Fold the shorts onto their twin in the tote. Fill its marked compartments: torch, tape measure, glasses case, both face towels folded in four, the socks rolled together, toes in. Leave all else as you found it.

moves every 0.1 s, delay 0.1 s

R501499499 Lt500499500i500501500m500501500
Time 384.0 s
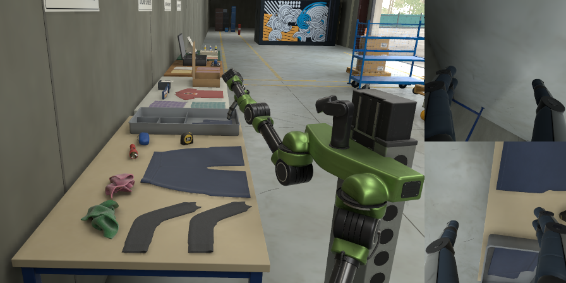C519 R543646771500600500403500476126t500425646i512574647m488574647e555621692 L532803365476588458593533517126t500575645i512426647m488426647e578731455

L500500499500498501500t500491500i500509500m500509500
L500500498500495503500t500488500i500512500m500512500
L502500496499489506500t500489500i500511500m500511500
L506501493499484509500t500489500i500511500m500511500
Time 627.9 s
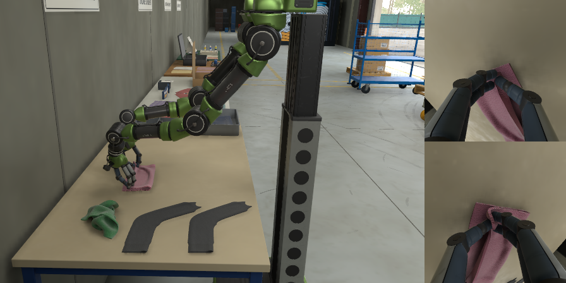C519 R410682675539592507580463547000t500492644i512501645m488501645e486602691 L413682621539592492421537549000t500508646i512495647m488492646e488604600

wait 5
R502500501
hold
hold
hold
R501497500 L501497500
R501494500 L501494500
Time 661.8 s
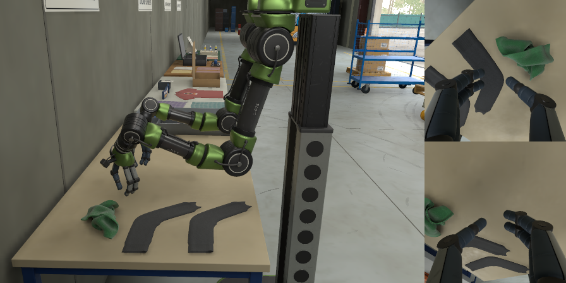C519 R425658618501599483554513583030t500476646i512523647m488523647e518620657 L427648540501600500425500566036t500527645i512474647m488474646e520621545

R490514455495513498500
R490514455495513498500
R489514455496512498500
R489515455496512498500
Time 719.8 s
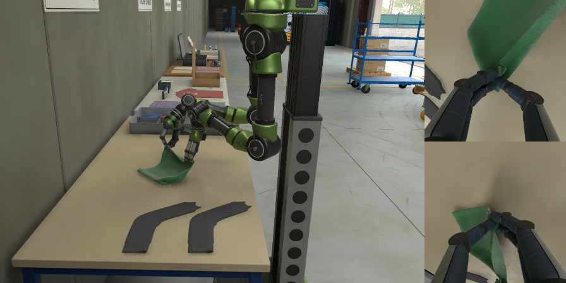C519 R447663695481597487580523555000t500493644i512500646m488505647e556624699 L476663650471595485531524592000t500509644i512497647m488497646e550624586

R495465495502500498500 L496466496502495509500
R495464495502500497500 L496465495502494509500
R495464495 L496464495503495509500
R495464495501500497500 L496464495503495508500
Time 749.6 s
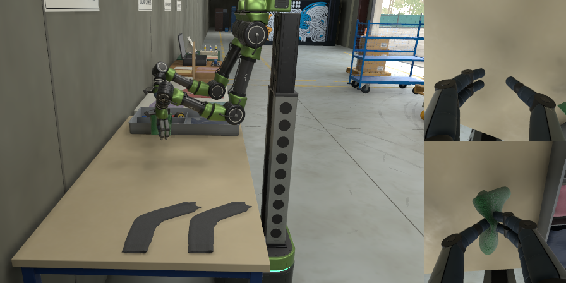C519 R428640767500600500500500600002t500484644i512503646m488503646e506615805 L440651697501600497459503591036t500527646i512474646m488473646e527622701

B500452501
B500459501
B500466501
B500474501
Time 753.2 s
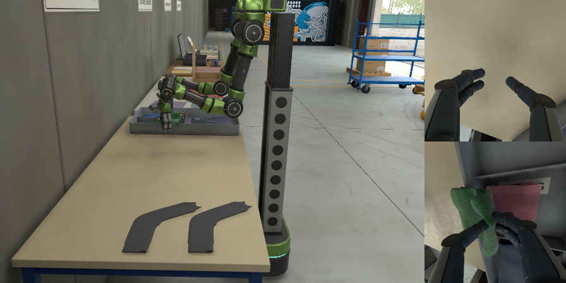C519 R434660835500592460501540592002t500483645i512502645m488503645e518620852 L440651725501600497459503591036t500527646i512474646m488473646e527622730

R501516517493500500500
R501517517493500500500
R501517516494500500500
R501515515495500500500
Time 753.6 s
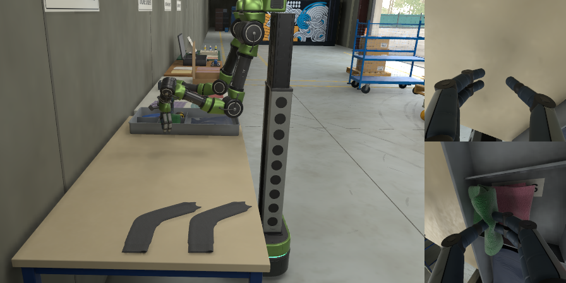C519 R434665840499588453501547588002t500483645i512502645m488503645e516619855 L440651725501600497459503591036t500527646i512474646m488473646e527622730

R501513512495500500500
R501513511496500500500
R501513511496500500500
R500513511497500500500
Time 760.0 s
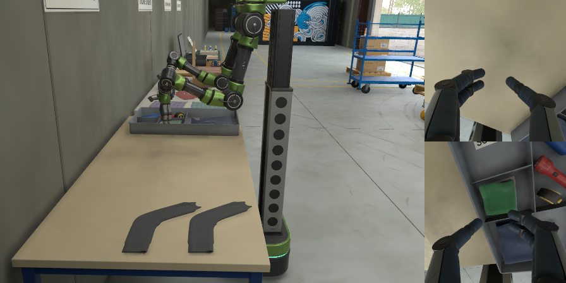C519 R435631836498600493518507598044t500469646i512530647m488530646e519611848 L440638725501600497459503591036t500527646i512474646m488473646e526612730

R501472500e499472500 L501472500e499472500
R501475500e500472500 L501476500e500473500
R501482500e501476500 L502483500e501476501
hold
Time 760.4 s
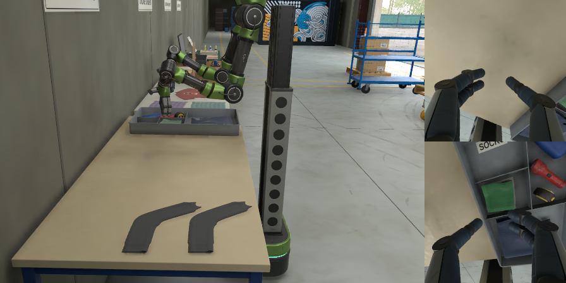C519 R435622836498600493518507598044t500469646i512530647m488530646e519601848 L440629725501600497459503591036t500527646i512474646m488473646e526603730

hold
hold
hold
R501499500 L500498501
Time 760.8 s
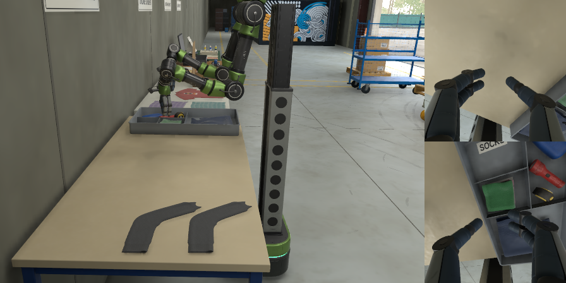C519 R435621836498600493518507598044t500469646i512530647m488530646e519598848 L440628725501600497459503591036t500527646i512474646m488473646e527599730

B500503499
B499508498
B497515496
B496521495
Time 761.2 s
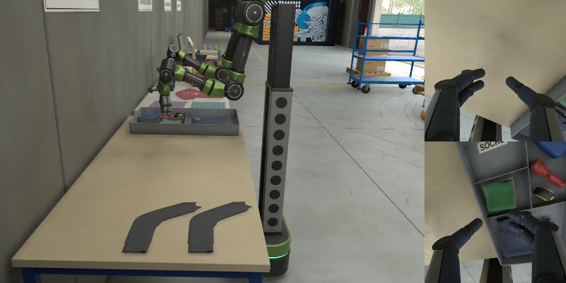C519 R435621835498600493518508598044t500469646i512530647m488530646e520598847 L440628724501600497459504591036t500527646i512474646m488473646e527599729

B495527493
B495533492
B494539490
B493544489
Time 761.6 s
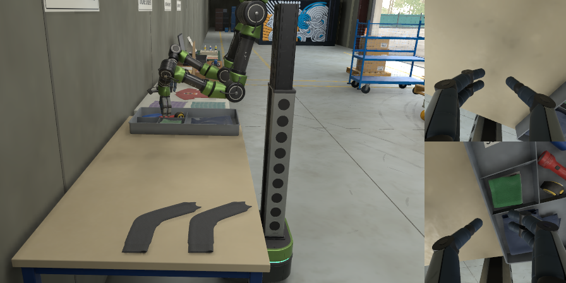C519 R439621826498600493520508598044t500469646i512530647m488530646e523598837 L441628715501600497461503592036t500527646i512474646m488473646e528599719

B492548487
B492552486
B492557485
B491561485
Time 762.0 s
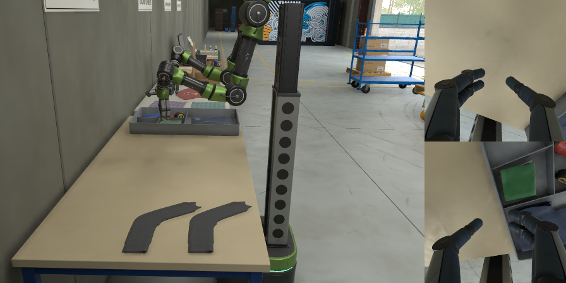C519 R443621810498600493524508597044t500469646i512530647m488530646e527598819 L441628699501600497464503593036t500527646i512474646m488473646e528599701

B490564484
R501499498 B489567483
B489570482
B489572481
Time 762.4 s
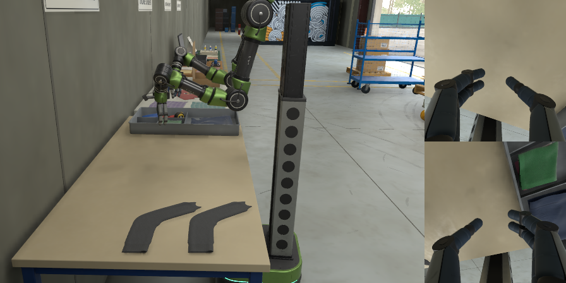C519 R448621789497600493529507596044t500469646i512530647m488530646e533598795 L441628678501600497469503595036t500527646i512474646m488473646e528599677

B489573481
B489573481
B489574481
B489574481
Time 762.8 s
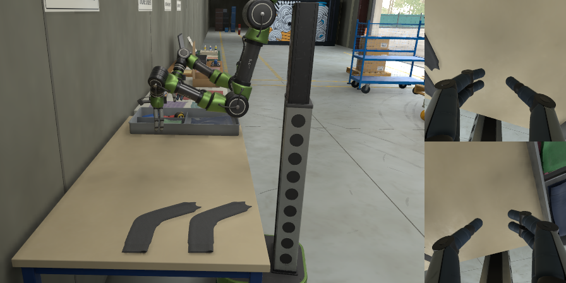C519 R453621765497600493534507594044t500469646i512530647m488530646e538598767 L440628655501600497474503596036t500527646i512474646m488473646e526599649

B489573481
B489572481
B489570482
B489568482
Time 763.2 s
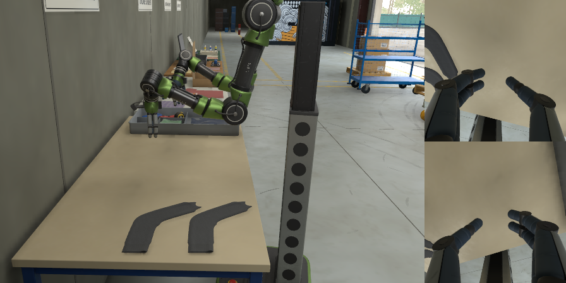C519 R456621741497600493539507592044t500469646i512530647m488530646e541598738 L437628632500600497479503598036t500527646i512474646m488473646e523599621

B490565483
B491562484
B491558485
B492553486
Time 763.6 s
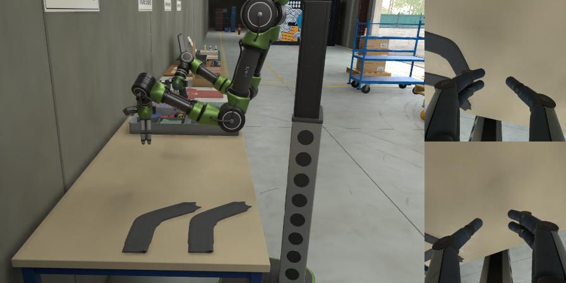C519 R458621720496600494543507590044t500469646i512530647m488530646e543598712 L434628611500600497484503599036t500527646i512474646m488473646e519599596

L501499501 B492549487
B493544489
B493539490
B495534491
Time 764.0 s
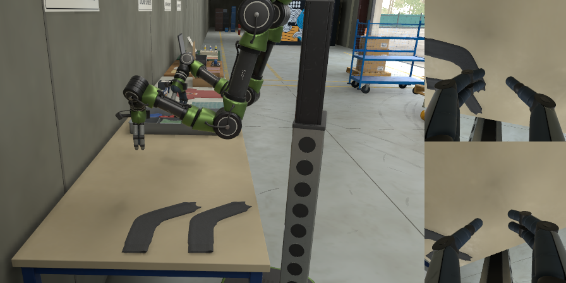C519 R459621704496600494546507588044t500469646i512530647m488530646e543598693 L431628596500600497487503599036t500527646i512474646m488473646e515599577

B495528493
B496522494
B497516496
B499510497
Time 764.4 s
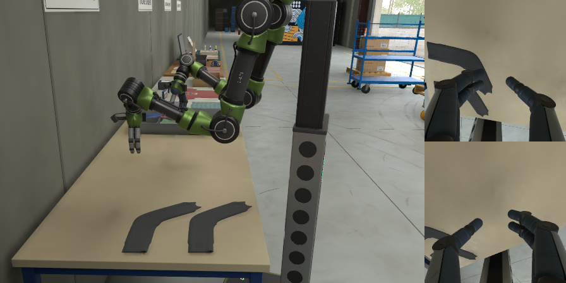C519 R459621695496600494548507587044t500469646i512530647m488530646e543598681 L429628588500600497489503599036t500527646i512474646m488473646e513599567

hold
hold
hold
hold
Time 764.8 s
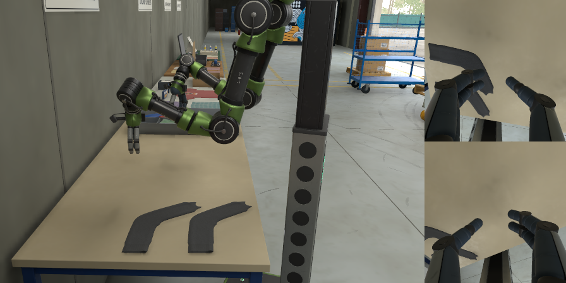C519 R459621694496600494548507587044t500469646i512530647m488530646e543598679 L428628587500600497490503599036t500527646i512474646m488473646e512599564

hold
hold
hold
hold
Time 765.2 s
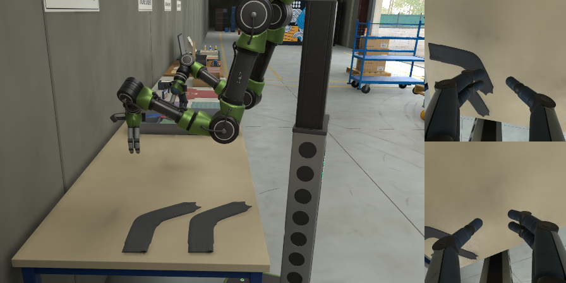C519 R459621694496600494548507587044t500469646i512530647m488530646e543598679 L428628587500600497490503599036t500527646i512474646m488473646e512599564

hold
R502500500t500499500i500501500m500501500 L501500500t500501500i500499500
R504503495500498500500 L503503497499502501500t500505500i500495500m500496500
R508506488500497500500 L505507493498505501500
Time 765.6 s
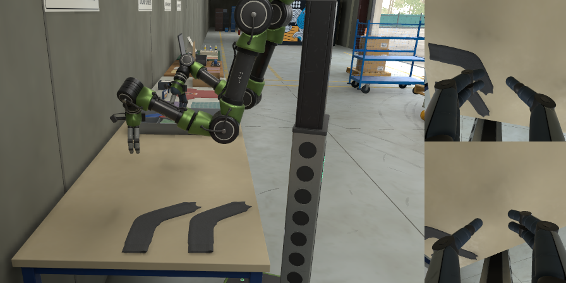C519 R459621694496600494548507587045t500469646i512530647m488530646e543598679 L428628587500600497490503599037t500528646i512474646m488473646e512599564

R512511479501494500500 L508512487497508502500
R517515471501492500500 L510517483496511503500m500498500
R522520462502489500500 L514523478494515504500
R527524456502487500500 L518527474493518504500
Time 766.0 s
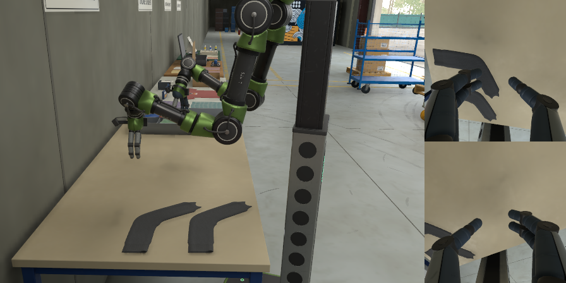C519 R463625687497600494542507590045t500468646i512531647m488531646e546599676 L430633583497600493499507600046t500532646i512469646m488469647e514600564

R530527451502485500500 L521529471492520505500
R531528450501484499500 L523529470492521505500
R531527449501484499500 L524528470492521505500
R531527450501485499500 L524527471492521505500
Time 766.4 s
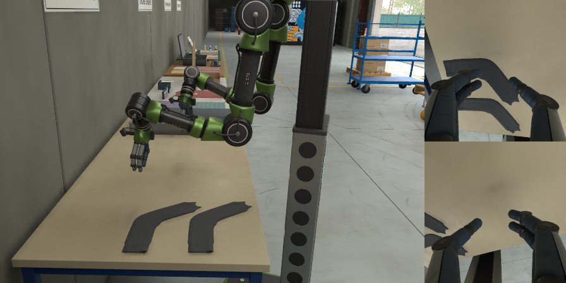C519 R471633671498600496527504596045t500468646i512531647m488531646e557601670 L436642573489598487520515597046t500532646i512469646m488469647e522601563

R532527450502485500500 L525526471492521505500
R533527450502485500500 L526526471491521505500
R533526450501485500500 L528525470491521505500
R534526450501485499500 L530524471491521505500
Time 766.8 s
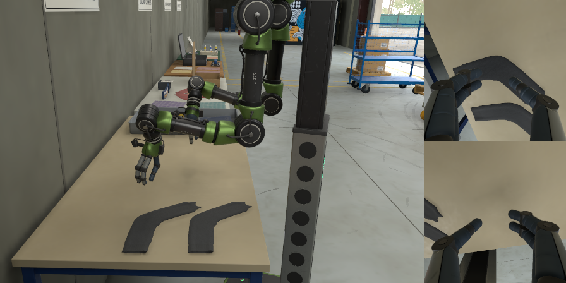C519 R480642654499600499510501599046t500468646i512531647m488531646e567602667 L443651563479596482541525587046t500532646i512469646m488469647e532602563

R534525450501484499500 L530522471493521504500
R534525451501484500500 L530521471494521503500
R534524452500485500500 L531519471496522501500
R534523452499485500500 L533518471497522499500
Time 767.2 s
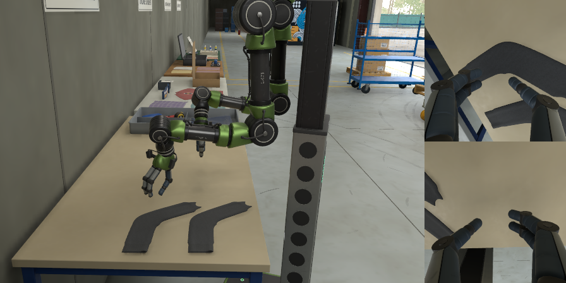C519 R490651637500600501492499600046t500468646i512531647m488531646e573601668 L452658553470593481559534573046t500532646i512469646m488469647e543601564

R535523453499485500500 L534517470498523497500
R535522453499485500500 L536516470498523497500
R535522454499485500500 L537515471498523496500
R535521453499485500500 L539515472498523496500
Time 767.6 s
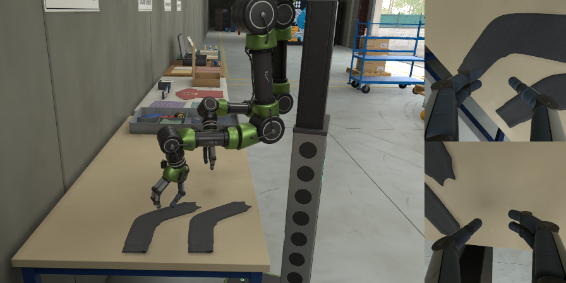C519 R501659621500600501475499597046t500468646i512531647m488531646e576601671 L462664543467594487577534555046t500532646i512469646m488469647e548600568

R535521453499485500500 L540514473499523496500
R535521453499486500500 L540514473499522496500
R533521454499487500500 L539514476499521494500
R531520456499488499500 L536514478499520491500
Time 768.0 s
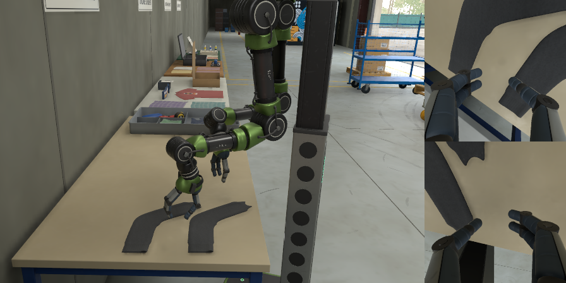C519 R511666605500600500459499591046t500468646i512531647m488531646e574601673 L475669533469595494589531533046t500532646i512469646m488469647e550599573

R528519458499489499500 L533513480500519488500
R525518460499490499500 L531512482500517486500
R522516465500491500500 L528510484500515486500
R519514470499493500500 L524509487500512487500
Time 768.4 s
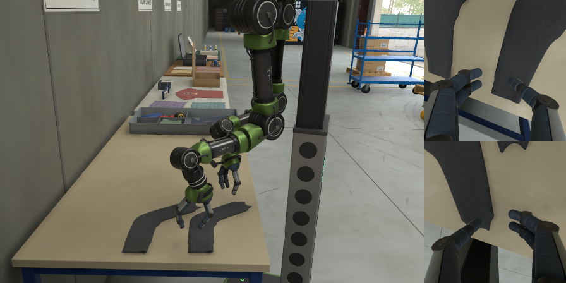C519 R520672591500600500448500586046t500468646i512531647m488531646e569602670 L486673526480598499597520513046t500532646i512469646m488469647e548599574

R516511477499494500500 L519507491500510490500
R512508483499496500500 L514505493499507492500
R507504490 L509502496499505495500
hold
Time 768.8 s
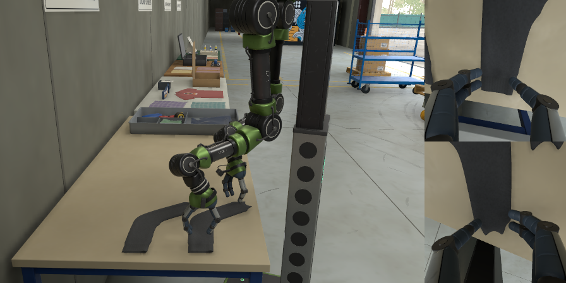C519 R524676583500600500443500582046t500468646i512531647m488531646e565602665 L492676523492600500600508502046t500532646i512469646m488469647e546600573

hold
L501500501
R501500501
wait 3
R501500502
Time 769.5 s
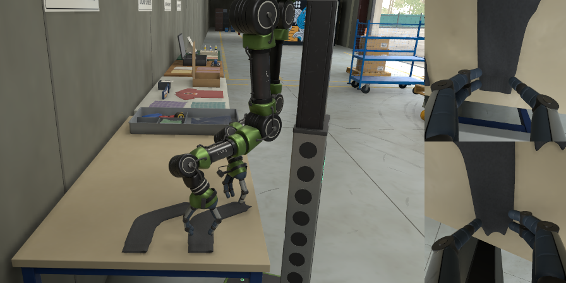C519 R524676583500600500443500582046t500468646i512531647m488531646e565602665 L492676522493600500600507500046t500532646i512469646m488469647e546600573

hold
hold
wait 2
R501502500 L501501500
R501504500 L500503500
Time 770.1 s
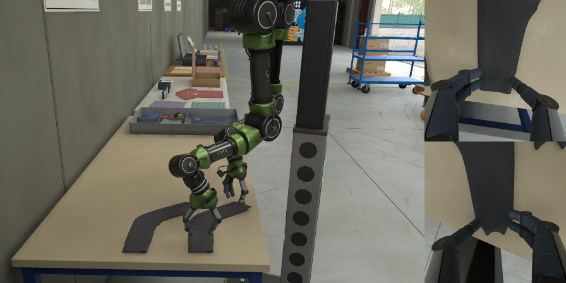C519 R525676583500600500443500582046t500468646i512531647m488531646e565602665 L492676522493600500600507500046t500532646i512469646m488469647e546600573

R501507500 L500506499500500499500
R501509500 L499508499500500498500
R500511499 L499511499500500497500
R500513499501500501500 L499513499500500497500
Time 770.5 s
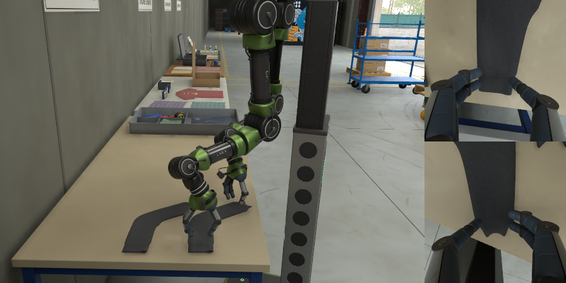C519 R525678583500600500443500582046t500468646i512531647m488531646e564602665 L492678522494600500600506500046t500532646i512469646m488469647e545600572

R501513499 L499513499500500497500
R501512499 L499512500
R501509499 L499509500
R501507500 L500507500500500499500
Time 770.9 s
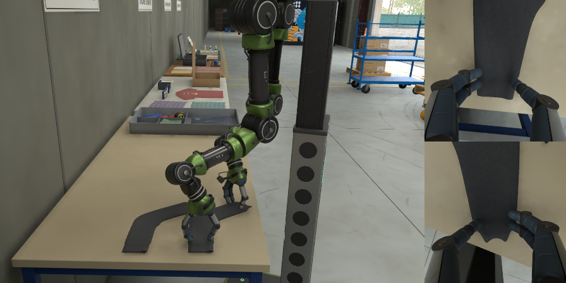C519 R525682582499600501443499582046t500468646i512531647m488531646e563601663 L492682522498600500600502500046t500532646i512469646m488469647e542601570

hold
hold
hold
hold
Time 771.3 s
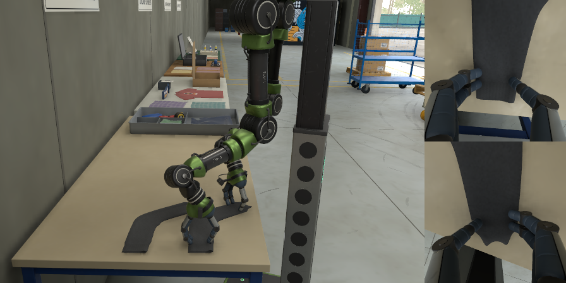C519 R525684582499600501443499582045t500468646i512531647m488531646e563601663 L491684522499600500600501500046t500532646i512469646m488469647e541601569

R501501501t500505500i500495500m500495500 L500501501t500495500i500504500m500505500
R500502501
Rt500505500i500495500 Lt500495500i500504500m500505500
Rt500505500i500495500m500495500 L501501500t500495500i500504500m500505500
R501502501t500505500i500495500 Lt500495500i500504500m500505500
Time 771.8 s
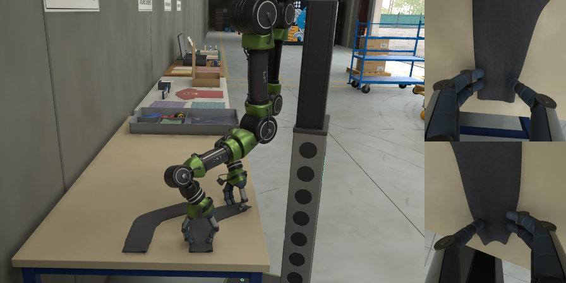C519 R525684582499600500443499582037t500472646i512526647m488526646e563601663 L491684522499600500600501500038t500528646i512473646m488474646e541601569

Rt500505500i500495500m500496500 Lt500495500i500504500m500505500
Rt500505500i500495500m500496500 Lt500495500i500504500m500505500
Rt500505500i500495500m500496500 Lt500495500i500504500m500505500
Rt500504500i500495500m500496500 Lt500495500i500504500m500505500
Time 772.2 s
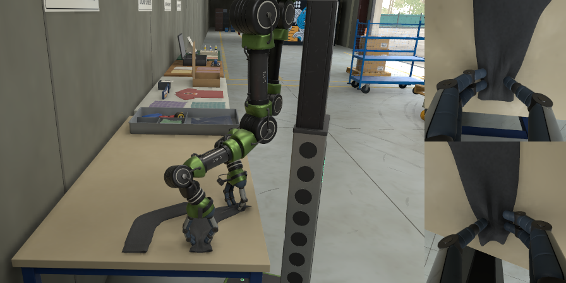C519 R525684582499600500443499582026t500478645i512521646m488522646e563601663 L491684521499600500600501500027t500522645i512477646m488479647e541601569

Rt500504500i500495500m500496500 Lt500495500i500504500m500505500
Rt500504500i500495500m500496500 Lt500496500i500504500m500505500
Rt500504500i500495500m500496500 Lt500496500i500504500m500505500
Rt500504500i500495500m500496500 Lt500496500i500504500m500505500
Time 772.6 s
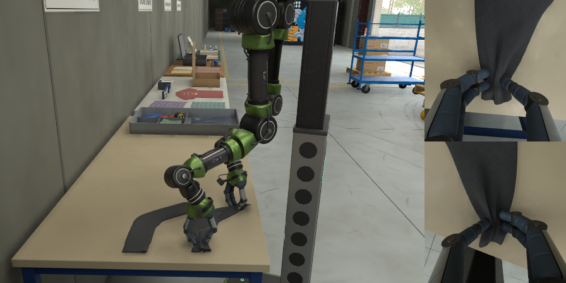C519 R525684582499600501443499582015t500484645i512515646m488517646e563601663 L491684521499600500600501500015t500516645i512482646m488485647e541601569

Rt500504500i500495500m500496500 Lt500496500i500504500m500505500
Ri500496500m500496500 Lt500496500i500504500m500505500
Rt500503500i500496500m500496500 Lt500496500i500504500m500505500
Rt500503500i500496500m500496500 Lt500496500i500504500m500505500
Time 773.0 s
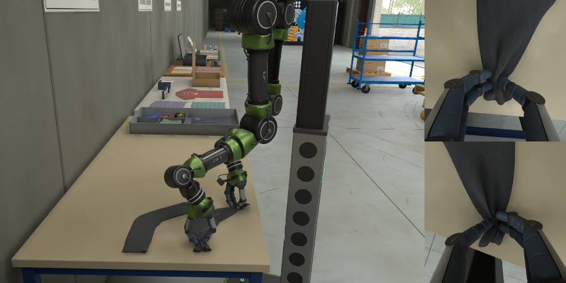C519 R525684582499600501443499582005t500488645i512509646m488512646e563601663 L491684521499600500600501500006t500512645i512486646m488490647e541601569

Rt500503500i500496500m500496500 Lt500495500i500504500m500506499
Rt500504500i500495500m500496500 Lt500495500i500505500m500506499
Ri500495500m500496500 Lt500499500i500505500m500507499
Rt500499500i500494500m500495500 Lt500500499i500506500m500502499
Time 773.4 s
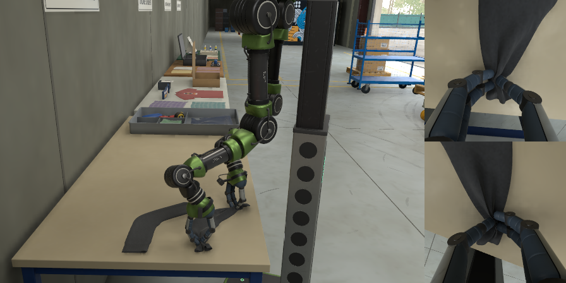C519 R525684582499600501443499582000t500490646i512506647m488509647e563601663 L491684521499600500600501500001t500510646i512490647m488492648e541601569

Ri500499499m500495500 Li500507500
Ri500499499m500494500 Li500507499
Rm500494499 Li500508499m500502499
Rt500511495i500490496m500492496 Lt500488495i500509496m500510496
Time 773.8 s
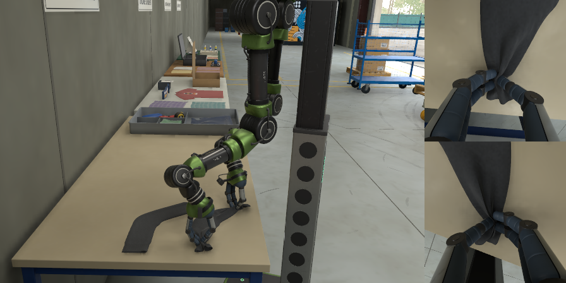C519 R525684582499600501443499582000t500488646i512505647m488505647e563601663 L491684521499600500600501500001t500512646i512494648m488493647e541601569

Rt500521489i500482491m500485491 Lt500478488i500517490m500518491
Rt500529483i500477487m500479487 Lt500470482i500523486m500524487
R500499500 L501499501500500501500
R499495501t500527484 L500495501500500502500
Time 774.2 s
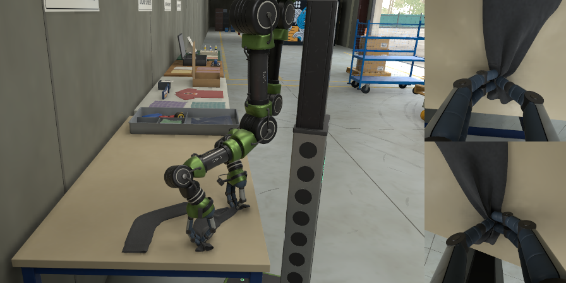C519 R525684582499600501443499582000t500490644i512502646m488504646e563601663 L491684521499600500600501500000t500510645i512496646m488495646e541601569

R498489501499500499500 L498489501500501504500
R496483501497500498500 L497483500500501507500i500521488
R494477500496501497500 L494477500500502510500
R490472500495501496500 L492472500499502513500
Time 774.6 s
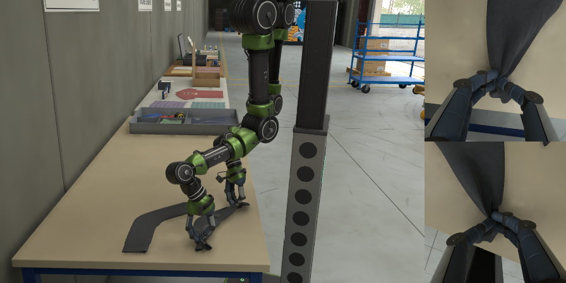C519 R524681582501600499443501582000t500490644i512502646m488503646e563601663 L490681522493600500600507499000t500509644i512496646m488495647e543601571

R486469500496501497500 L488469500499502514500
R482469499497501498500 L484469499499502512500
R479471498 L480470498500501511500
R476473497 L476473498500500509500
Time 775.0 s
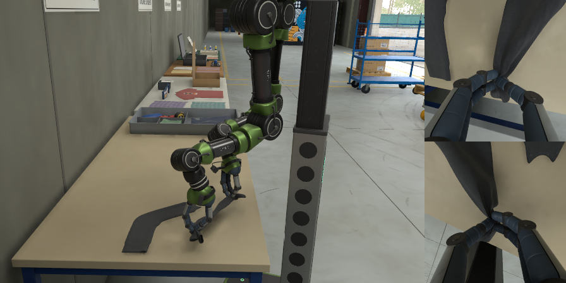C519 R519671582504600494444507582000t500490644i512502646m488503646e563601664 L486671522479598500598521497000t500509644i512496646m488495647e547600574

R474475497 L474475498500500509500
R472478498 L472478498500500508500
R470481498 L470481498500500508500
R469484499501500500500 L468484499500500508500
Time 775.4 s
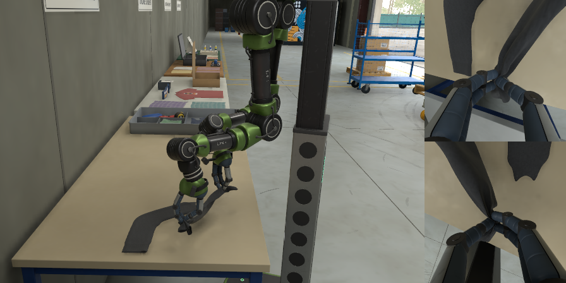C519 R510663582504600494444507583000t500490644i512502646m488503646e560601661 L477663521470595501595530497000t500509644i512496646m488495647e546600573

R467487499502500501500 L467487500500500507500
R466490499 L465489500
R466492499502500502500 L465492499500500503500
R466493499502500502500 L465493499500500503500
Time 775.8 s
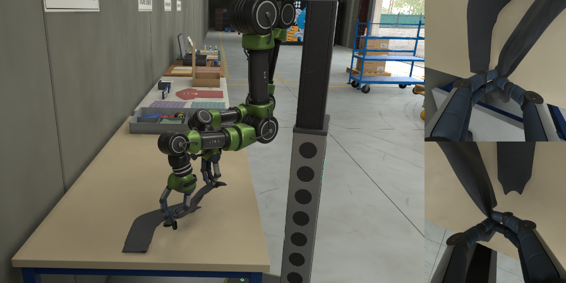C519 R499659581503600496444505583000t500490644i512502646m488503646e553600656 L465659521464593501593537497000t500509644i512496646m488495647e542601570

R466494499503500503500 L465495500500500503500
R466495500 L465495501500500503500
R466496500502500502500 L464496501500500503500
R465497501502500502500 L465497501
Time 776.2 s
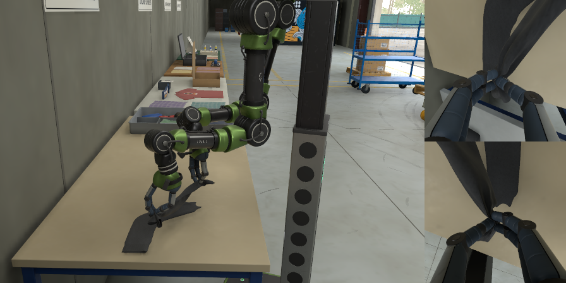C519 R487657582501600498444502583000t500490644i512502646m488503646e546598651 L453657522461592501592539497000t500509644i512496646m488495647e535602564

R465498502 L464498503500500502500
R465499503 L464499504
R468500504 L466499505500500502500
R471500504 L471499505
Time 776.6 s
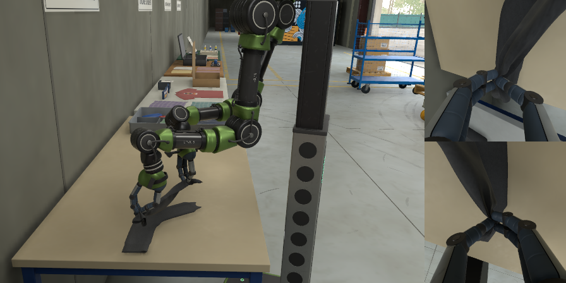C519 R475657583500600500444500583000t500490644i512502646m488503646e538595647 L441657523459591501591541497000t500509644i512496646m488495647e527601560

R477499505 L477499505
R483499504 L483498504
R489499503 L489498503
L494498502500500501500
